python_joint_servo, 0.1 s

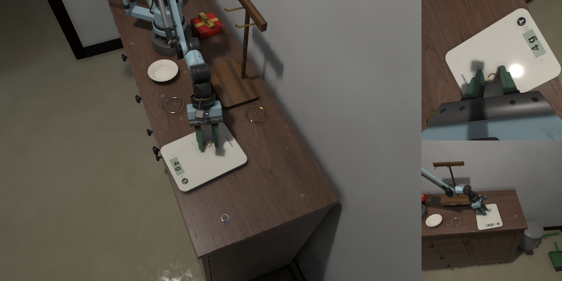R joints -42 36 139 -5 62 -169, 390 330 35, 40 25 -88, 53 -85 -1, 36. Camera 855 573 853, -49 -25 -84, -41 91 -3
arm.servo_j([-0.736, 0.627, 2.424, -0.088, 1.087, -2.943])
arm.gripper.move(0.036)

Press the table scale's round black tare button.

arm.servo_j([-0.736, 0.616, 2.413, -0.088, 1.087, -2.943])
